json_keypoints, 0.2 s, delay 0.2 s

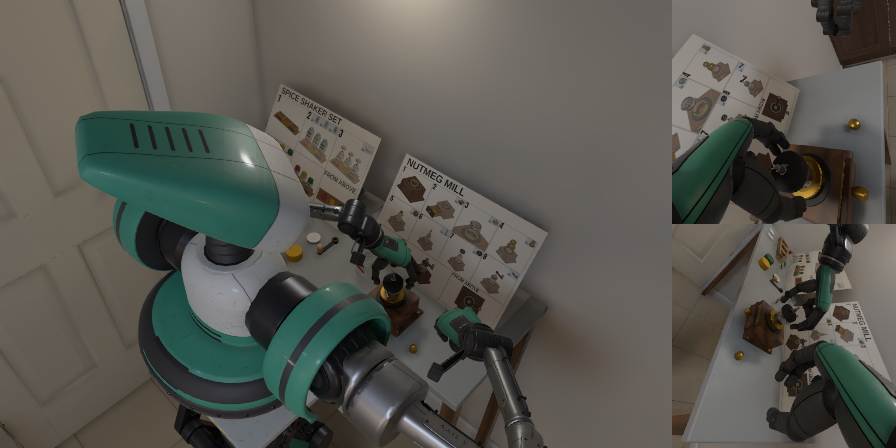R 355 -225 1035, 30 -2 -95, 32 94 8, 33, tips 15 23 124, 24 70 125, 6 71 125, -10 40 66, -22 39 59. L 421 -2 999, 0 1 -100, -64 77 0, 60, tips 15 -9 124, 24 -84 125, 6 -84 125, -10 -40 66, -22 -40 59. Base. Camera -302 -527 2051, 51 51 -70, 70 -71 -1
{"right": {"points": [318.4, -222.9, 1149.0, 346.2, -250.1, 1032.5, 363.3, -200.2, 1036.9], "thumb": [15.2, 22.7, 124.0], "index": [24.1, 70.1, 125.0], "middle": [6.1, 71.1, 125.2], "ring": [-9.8, 40.3, 65.8], "little": [-21.6, 39.0, 59.4]}, "left": {"points": [420.5, -2.9, 1118.9, 395.3, 29.2, 999.1, 446.7, -32.6, 998.7], "thumb": [15.0, -8.8, 124.4], "index": [23.6, -84.2, 125.3], "middle": [6.2, -84.2, 124.9], "ring": [-9.8, -40.3, 66.1], "little": [-21.8, -39.8, 58.8]}, "base": [0.0, 0.0, 0.000]}

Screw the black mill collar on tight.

{"right": {"points": [318.4, -223.2, 1148.9, 346.2, -250.3, 1032.4, 363.3, -200.7, 1036.8], "thumb": [15.3, 22.7, 124.0], "middle": [6.1, 71.1, 124.5], "ring": [-9.8, 40.2, 65.8], "little": [-21.0, 39.7, 58.6]}, "left": {"points": [421.5, -3.6, 1119.8, 382.2, -2.1, 999.5, 462.5, -3.5, 1000.0], "thumb": [14.7, -9.1, 124.4], "index": [23.6, -83.6, 125.3], "middle": [6.1, -84.4, 124.9], "ring": [-9.8, -40.3, 66.2], "little": [-20.8, -38.7, 59.7]}}
